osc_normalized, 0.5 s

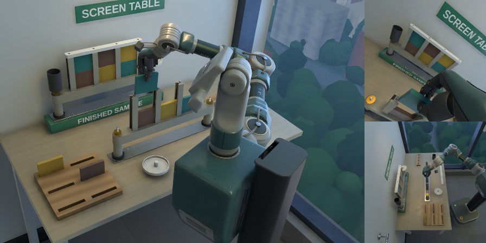R 565 -289 338, 2 6 -100, 95 -32 1, 7, tips 16 34 124, 24 56 126, 6 56 125, -10 43 55, -22 42 51. Base. Camera -298 678 1073, 47 -67 -58, -78 -62 7

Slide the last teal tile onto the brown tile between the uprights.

[-0.004, -0.004, -0.043, -0.040, 0.007, 0.001, 1.00, 0.000, 0.000, 0.000, 0.000, 0.000, 0.000, 0.000, 0.000, 0.000, 0.000, 0.000, 0.000, 0.000, 0.000, 0.000, 0.000, 0.000, 0.000]
